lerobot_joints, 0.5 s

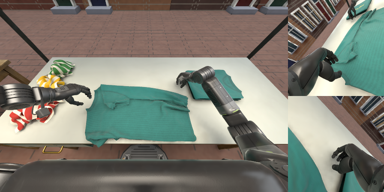R joints 33 39 -27 99 36 -72 18, 535 -261 838, 1 0 -100, 98 17 1, 18, tips 10 32 125, 28 65 126, 2 65 126, -13 64 122, -29 67 110. L joints -11 124 -25 129 56 10 35, 350 315 933, 13 -11 -98, -75 63 -17, 35, tips 15 -22 124, 21 -72 125, 4 -72 125, -13 -72 122, -28 -74 109. Torso joints 292. Base. Head 0 54. Camera 84 1 1370, 55 0 -83, 0 -100 0
{"right_j1.pos": 32.6, "right_j2.pos": 38.6, "right_j3.pos": -27.4, "right_j4.pos": 98.9, "right_j5.pos": 36.4, "right_j6.pos": -72.0, "right_j7.pos": 18.3, "right_grip.pos": 18, "right_thumb_x.pos": 10.4, "right_thumb_y.pos": 32.3, "right_thumb_z.pos": 125.3, "right_index_x.pos": 27.8, "right_index_y.pos": 64.7, "right_index_z.pos": 125.9, "right_middle_x.pos": 1.6, "right_middle_y.pos": 65.3, "right_middle_z.pos": 126.1, "right_ring_x.pos": -12.8, "right_ring_y.pos": 63.9, "right_ring_z.pos": 122.4, "right_little_x.pos": -28.6, "right_little_y.pos": 66.5, "right_little_z.pos": 110.0, "left_j1.pos": -10.9, "left_j2.pos": 124.3, "left_j3.pos": -25.5, "left_j4.pos": 128.9, "left_j5.pos": 56.4, "left_j6.pos": 9.7, "left_j7.pos": 34.6, "left_grip.pos": 37, "left_thumb_x.pos": 14.8, "left_thumb_y.pos": -21.9, "left_thumb_z.pos": 124.2, "left_index_x.pos": 20.8, "left_index_y.pos": -72.0, "left_index_z.pos": 125.4, "left_middle_x.pos": 3.9, "left_middle_y.pos": -72.1, "left_middle_z.pos": 125.1, "left_ring_x.pos": -12.6, "left_ring_y.pos": -72.5, "left_ring_z.pos": 121.5, "left_little_x.pos": -27.9, "left_little_y.pos": -74.1, "left_little_z.pos": 108.9, "t1.pos": 291.8, "forward.pos": 0.0, "left.pos": 0.0, "turn_left.pos": 0.0, "pan.pos": 0.1, "tilt.pos": 54.0}

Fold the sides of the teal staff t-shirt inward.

{"right_j1.pos": 25.4, "right_j2.pos": 45.2, "right_j3.pos": -23.2, "right_j4.pos": 111.8, "right_j5.pos": 38.8, "right_j6.pos": -75.3, "right_j7.pos": 22.8, "right_grip.pos": 45, "right_thumb_x.pos": 12.7, "right_thumb_y.pos": 18.0, "right_thumb_z.pos": 124.7, "right_index_x.pos": 23.7, "right_index_y.pos": 75.6, "right_index_z.pos": 125.0, "right_middle_x.pos": 3.6, "right_middle_y.pos": 76.3, "right_middle_z.pos": 125.1, "right_ring_x.pos": -12.7, "right_ring_y.pos": 76.1, "right_ring_z.pos": 122.1, "right_little_x.pos": -27.1, "right_little_y.pos": 78.2, "right_little_z.pos": 109.5, "left_j1.pos": -10.9, "left_j2.pos": 124.3, "left_j3.pos": -25.5, "left_j4.pos": 129.0, "left_j5.pos": 56.4, "left_j6.pos": 9.7, "left_j7.pos": 34.6, "left_grip.pos": 37, "left_thumb_x.pos": 14.8, "left_thumb_y.pos": -22.0, "left_thumb_z.pos": 124.1, "left_index_x.pos": 20.5, "left_index_y.pos": -72.7, "left_index_z.pos": 125.0, "left_middle_x.pos": 3.8, "left_middle_y.pos": -72.4, "left_middle_z.pos": 124.9, "left_ring_x.pos": -12.1, "left_ring_y.pos": -71.9, "left_ring_z.pos": 121.1, "left_little_x.pos": -27.9, "left_little_y.pos": -74.2, "left_little_z.pos": 108.9, "t1.pos": 291.8, "forward.pos": -0.1, "left.pos": 0.1, "turn_left.pos": 0.0, "pan.pos": 0.0, "tilt.pos": 53.9}
